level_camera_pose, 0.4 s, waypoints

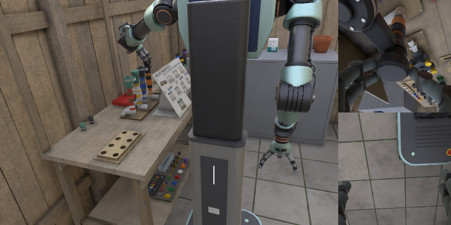R 449 766 913, 0 100 0, -93 0 37, 126, tips 0 -75 146, 12 74 147, -12 74 147. L -184 379 1610, 40 89 20, -55 6 83, 44, tips 0 29 145, 12 -34 146, -12 -31 146. Base. Camera 1451, -3 43 90, 100 8 0
R612691478500600500407500537126t500500500i500500500m500500500 L454595652540589520445506583044t500500500i500500500m500500500 B500500500

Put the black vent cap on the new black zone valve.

L454596652512597519408504540057t500509500i500498500m500494500 B500501500
